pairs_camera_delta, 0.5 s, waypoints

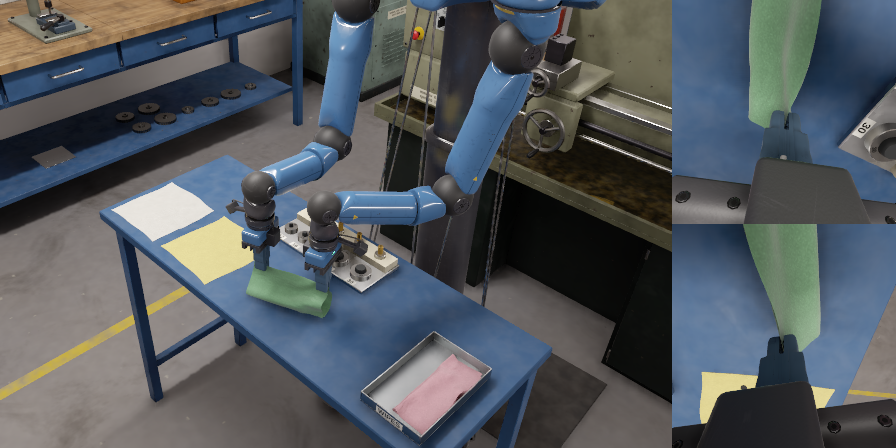R -181 97 1647, -3 80 60, -44 53 -73, 2. L -31 144 1590, -2 80 60, 44 -53 73, 2. Base. Camera 1141, 3 -80 -59

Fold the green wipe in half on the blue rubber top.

R: position x=+10 y=+6 z=+31 grip=-2 | L: position x=+10 y=+4 z=+32 grip=-2 | base forward=+0 left=+0 turn_left=+0.0
